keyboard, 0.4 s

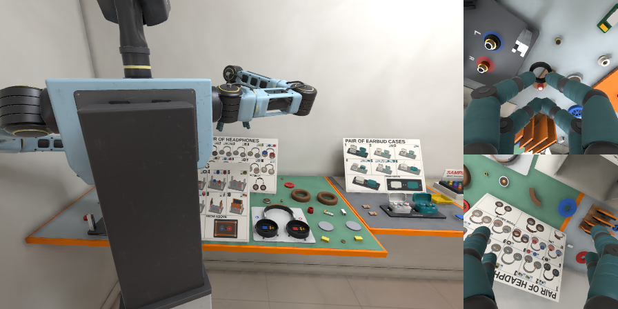R 7 211 938, 0 100 0, -93 0 -36, 112, tips 19 -66 131, 19 66 131, -19 66 131, -19 -66 131. L -525 472 829, 17 98 10, -48 -1 88, 10, tips 18 13 130, 19 -14 130, -19 -3 131, -19 6 130. Base. Camera 590, 0 35 94, 100 0 0

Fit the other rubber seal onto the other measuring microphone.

L> d44 f1 s52 e34 x10
